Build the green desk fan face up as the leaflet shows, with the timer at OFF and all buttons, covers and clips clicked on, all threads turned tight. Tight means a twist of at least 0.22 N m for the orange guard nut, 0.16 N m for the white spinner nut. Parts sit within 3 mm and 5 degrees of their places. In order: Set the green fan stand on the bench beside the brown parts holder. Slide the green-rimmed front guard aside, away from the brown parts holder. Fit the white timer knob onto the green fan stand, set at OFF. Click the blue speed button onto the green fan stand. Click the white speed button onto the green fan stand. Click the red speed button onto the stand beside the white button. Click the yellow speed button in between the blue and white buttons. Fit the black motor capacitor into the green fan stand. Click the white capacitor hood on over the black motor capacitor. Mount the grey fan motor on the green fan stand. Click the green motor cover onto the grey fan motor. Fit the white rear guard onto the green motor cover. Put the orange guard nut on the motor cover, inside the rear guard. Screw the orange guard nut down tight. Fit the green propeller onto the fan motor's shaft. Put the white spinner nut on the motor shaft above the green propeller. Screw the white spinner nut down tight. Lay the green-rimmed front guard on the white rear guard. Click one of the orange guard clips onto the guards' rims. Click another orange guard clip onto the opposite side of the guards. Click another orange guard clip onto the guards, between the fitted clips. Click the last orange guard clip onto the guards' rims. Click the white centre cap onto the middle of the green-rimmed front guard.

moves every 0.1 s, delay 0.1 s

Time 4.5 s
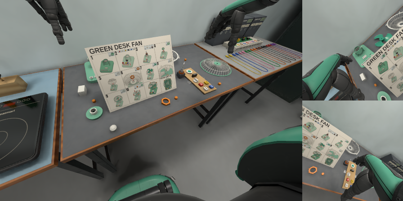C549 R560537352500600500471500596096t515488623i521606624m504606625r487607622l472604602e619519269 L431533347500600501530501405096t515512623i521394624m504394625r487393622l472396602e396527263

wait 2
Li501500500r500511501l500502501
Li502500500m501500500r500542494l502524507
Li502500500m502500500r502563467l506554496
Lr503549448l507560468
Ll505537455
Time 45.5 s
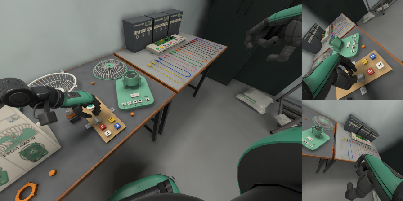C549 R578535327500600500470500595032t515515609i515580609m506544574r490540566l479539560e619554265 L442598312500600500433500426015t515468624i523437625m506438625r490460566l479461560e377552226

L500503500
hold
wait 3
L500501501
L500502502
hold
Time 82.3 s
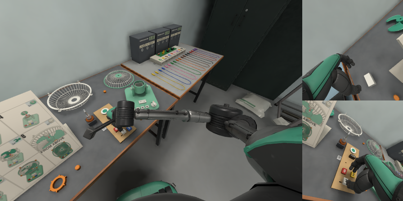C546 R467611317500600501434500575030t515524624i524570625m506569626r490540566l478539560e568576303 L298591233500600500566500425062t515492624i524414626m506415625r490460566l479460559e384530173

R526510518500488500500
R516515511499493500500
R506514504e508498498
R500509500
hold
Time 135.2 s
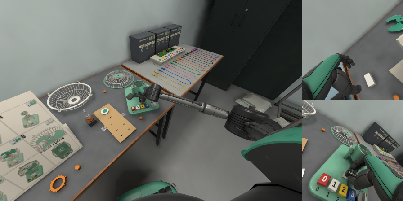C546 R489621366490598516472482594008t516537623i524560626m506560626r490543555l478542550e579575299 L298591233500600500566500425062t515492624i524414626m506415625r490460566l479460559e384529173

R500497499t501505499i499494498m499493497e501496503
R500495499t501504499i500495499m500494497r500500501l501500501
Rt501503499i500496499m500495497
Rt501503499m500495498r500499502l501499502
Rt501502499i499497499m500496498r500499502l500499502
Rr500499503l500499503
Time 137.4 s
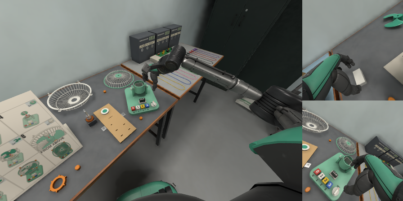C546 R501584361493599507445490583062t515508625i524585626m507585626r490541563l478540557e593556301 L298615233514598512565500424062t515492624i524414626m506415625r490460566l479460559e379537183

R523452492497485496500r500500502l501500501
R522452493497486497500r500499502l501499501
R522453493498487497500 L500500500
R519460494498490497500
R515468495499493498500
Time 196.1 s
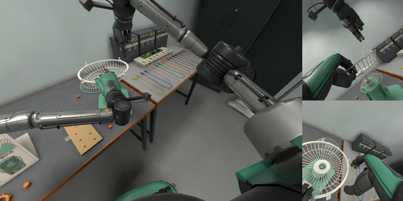C546 R467551376500600500462500592062t515508625i524585626m507586626r490540566l479539559e547536318 L455577350462562569530579446000t515455621i523445624m506446624r490457556l478459551e404547270

hold
hold
L501504497504502504500
L501510494508504506500
L500517494507503505500m499523483
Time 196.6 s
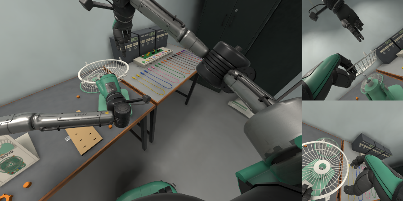C546 R467551376500600500462500592062t515508625i524585626m507586626r490540566l479539559e547536318 L456578349461557573525582449000t515455621i523445624m506446624r490457556l478459551e404548270

L500522497503501502500
L501525500
L501524500e506509501
L500514500
hold
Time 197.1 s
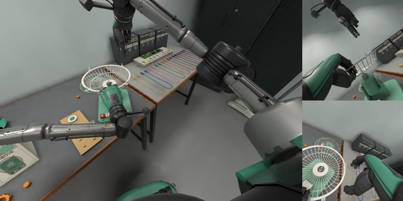C546 R467551376500600500462500592062t515508625i524585626m507586626r490540566l479539559e547536318 L455589348461554574523584451000t515455621i523446624m506446624r490457556l478459551e406553270

L500500499
hold
hold
L500501500
L500503500
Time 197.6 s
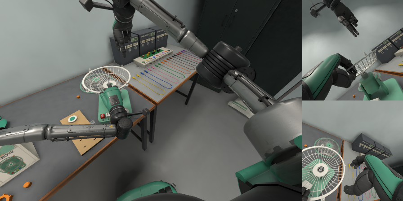C546 R467551376500600500462500592062t515508625i524585626m507586626r490540566l479539559e547536318 L455590348461554574523584451000t515455621i523446624m506446624r490457556l478459551e406554270

L500506499
L500507499
L500508500t501474485i496522487m498523482
L500508500
L500509499
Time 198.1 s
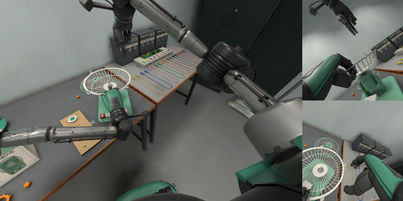C546 R467551376500600500462500592062t515508625i524585626m507586626r490540566l479539559e547536318 L455593348461554574523584451000t515455621i523446624m506446624r490457556l478459551e407556270

L500508499
L500505500
hold
hold
hold
L500499499500500499500t500486494i498512494m499513492
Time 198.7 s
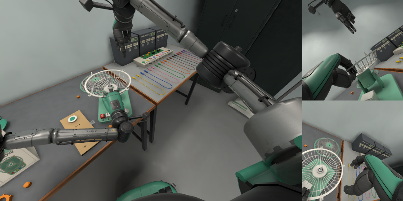C546 R467551376500600500462500592062t515508625i524585626m507586626r490540566l479539559e547536318 L455596348461554574523584451000t515455621i523446624m507446624r490457556l478459551e408557270

Lt499500500i500501500m500501500
Lt499501500i500499500m499499500
Lt499501500i500499500m498499500
Lt499502500i500499499m499499499
Lt499502500i500498500m499498499
L500500500t499512501i500490500m500490499r500500503l500500502
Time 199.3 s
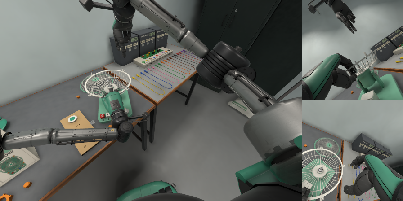C546 R467551376500600500462500592062t515508625i524585626m507586626r490540566l479539559e547536318 L455596348462555574524584451000t515457621i523443624m507443625r490457556l478459551e407557269

Lt500523502i500483501m499484500r500501504l500501503
Lt500524503i500480501m499481501r500502507l501502506
Li500487501
Lt500508501i500495500r500499503l500500503
Lr500500502l500500502
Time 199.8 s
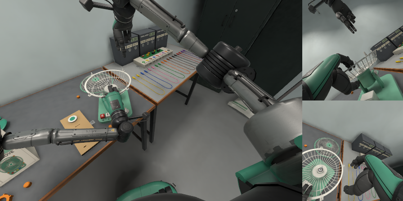C546 R467551376500600500462500592062t515508625i524585626m507586626r490540566l479539559e547536318 L455596348461555574524584451047t515484624i523421625m506422625r490459563l479461557e408558269

Lm500499500r500500502l500500502
hold
L502497497r500501501
L505493491r500501501
L507490486e500495502
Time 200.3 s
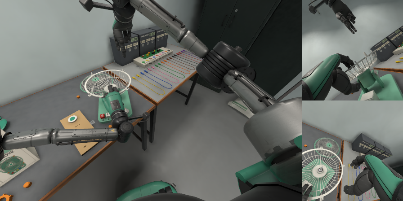C546 R467551376500600500462500592062t515508625i524585626m507586626r490540566l479539559e547536318 L456596347462555574524584451050t515486624i523421625m506421625r490460566l478460559e408557269

L507489485
L508488485
L508488486
L506491489
L503496494
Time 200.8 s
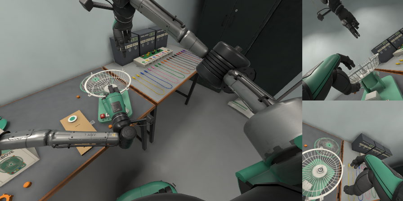C546 R467551376500600500462500592062t515508625i524585626m507586626r490540566l479539559e547536318 L460590339462555574524584451050t515486624i523421625m506421625r490460566l478460559e407556270

hold
hold
hold
L498482500496503498500t500494500i500505500m500505500
L497464499492506497500t500489500i500511500m500511500e479475493
L495452498489509495500t500495500i500502500m500502500e472465488
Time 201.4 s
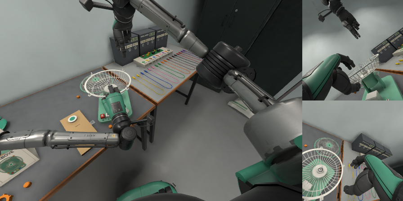C546 R467551376500600500462500592062t515508625i524585626m507586626r490540566l479539559e547536318 L460587339463557574524582449047t515485624i523422625m506422625r490460566l478460559e405554269

L494452497487511495500t502480495i499509498m500509497r500500498l501500499e469466481
L491453495486511495500t500498500i500503500m500504500r500499500l501501501e467468475
L489456493486511495500t500499501m500503501r500500501e470469472
L487461491486512495500t500500501m500500501r500500501l500500501
L484464489486512496500t502477492i499511497m500510496r500500498l500499498
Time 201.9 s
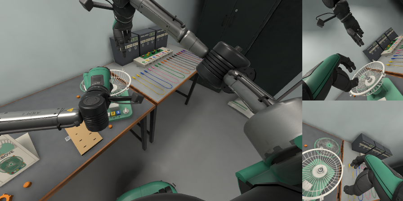C546 R467551376500600500462500592062t515508625i524585626m507586626r490540566l479539559e547536318 L457564337481575563519566428026t515473624i523432625m506432625r490460566l479461560e390537259

L481469486486512497500t500496499i500502499m500502499r500500499l500500499
L479473483485511498500t499508502i501498501m500498501r500500501
L476479481485511498500i501495502r500500501l500500501
L474484480485512498500
L472490478485512499500
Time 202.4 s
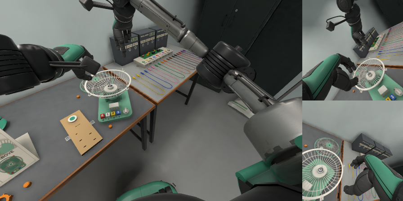C546 R467551376500600500462500592062t515508625i524585626m507586626r490540566l479539559e547536318 L446549327497591542503542409024t515472624i524433625m506433625r490460566l479461559e376527235

L470494477484511500500
L469497476484511501500
L469499474485512501500
L467500472485512502500
L465500471485512502500
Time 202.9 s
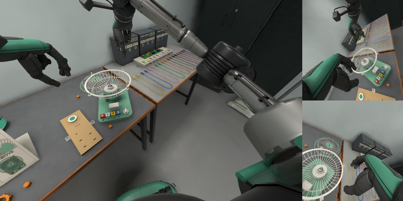C546 R467551376500600500462500592062t515508625i524585626m507586626r490540566l479539559e547536318 L430547314502599517483517403025t515473624i524433625m506433625r490460566l479461559e373527217

L468500473487510502500
L474500477491507502500
L485501487495504502500
L495500495
L500500500
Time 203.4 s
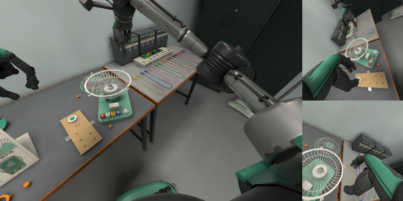C546 R467551376500600500462500592062t515508625i524585626m507586626r490540566l479539559e547536318 L418547303501600501471501404025t515473624i524433625m506433625r490460566l479461559e373528209

hold
hold
B502503506
B504508516
B508514529
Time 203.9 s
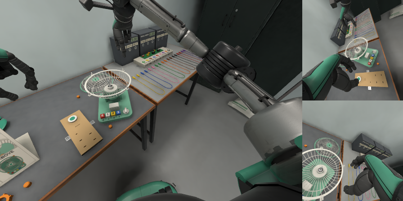C546 R467551376500600500462500592062t515508625i524585626m507586626r490540566l479539559e544536319 L417547302500600500470500405025t515473624i524433625m506433625r490460566l479461559e371528209

B511521540
B514527551
B515531560
B517534567
B518538573
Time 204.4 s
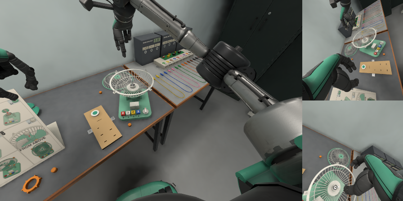C546 R467551376500600500461500592062t515508625i524585626m507586626r490540566l479539559e547536318 L417547302500600500470500405025t515473624i524433625m506433625r490460566l479461559e373528209

B519541578
B520542582
B520542582
B520542581
B519541577
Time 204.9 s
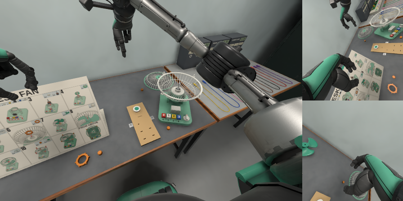C546 R467551376501600500461500592062t515508625i524585626m507586626r490540566l479539559e547536318 L417547302500600500470500405025t515473624i524433625m506433625r490460566l479461559e373528209

B518538573
L501499498 B516534566
B515529559
B513525549
B510519538
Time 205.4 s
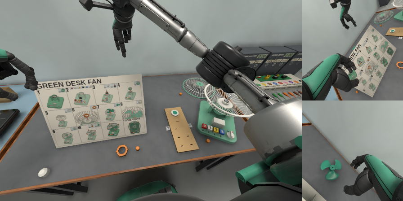C546 R467551376501600500462500592062t515508625i524585626m507586626r490540566l479539559e547536318 L417547302500600500470501405025t515473624i524433625m506433625r490460566l479461559e374528209

B507513526
B504507514
hold
hold
hold
